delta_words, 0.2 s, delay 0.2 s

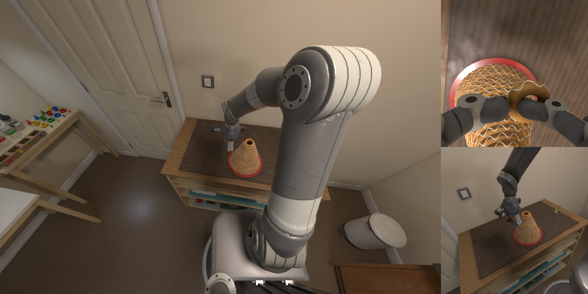R 50 657 537, -1 98 17, -1 -17 98, 8, tips 0 -17 157, 30 95 176, 0 14 160, -30 96 176. Base. Camera 872, 0 79 61, 100 0 0

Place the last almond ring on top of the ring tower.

R right 77 up 52 near 15 tipaway 0 close 8t500504498i500500500m500493496r500500499 B500500500
